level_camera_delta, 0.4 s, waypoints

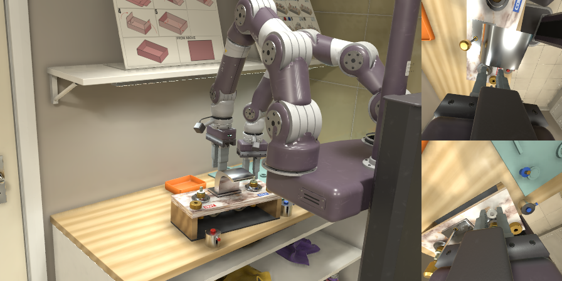R 159 560 1458, 0 100 0, 98 0 21, 24. L 47 478 1322, 0 100 0, 52 0 -85, 24. Base. Camera 686, 1 29 96, 100 -4 0

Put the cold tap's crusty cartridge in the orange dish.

R536488542500480500498 L577498561499500500500 B500500500
